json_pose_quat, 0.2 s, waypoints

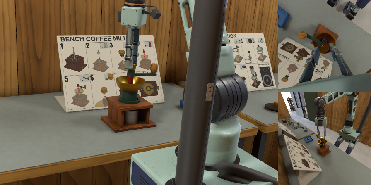R 512 -40 228, 0 0 -100, -71 71 0, 39. Base. Camera -557 526 506, 83 -47 -31, -47 -88 7
{"arm": {"position": [0.512, -0.040, 0.228], "rotation": [0.001, 0.383, -0.924, -0.001], "gripper": 0.039}, "base": [0.000, 0.000, 0.000]}

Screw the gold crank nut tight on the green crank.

{"arm": {"rotation": [0.001, 0.588, -0.809, -0.001]}}
